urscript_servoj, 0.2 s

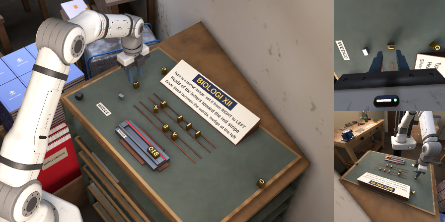R joints -1 42 81 0 56 113, 686 6 78, 0 0 -100, 93 -37 0, 32. Torso joints 485. Camera -234 -567 1092, 60 29 -75, 44 -90 0
servoj([-0.0106, 0.7369, 1.4221, -0.0033, 0.9819, 1.9660])
rq_move(181)
set_torso([0.485])

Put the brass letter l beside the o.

servoj([-0.0187, 0.7626, 1.4024, 0.0003, 0.9692, 1.9721])
